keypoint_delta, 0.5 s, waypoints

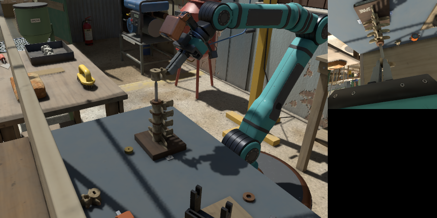R 21 306 870, -64 68 -37, 50 -1 -87, 6. Camera 579, 0 46 89, 100 0 0

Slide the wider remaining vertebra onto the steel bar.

R500523501503501494498501504
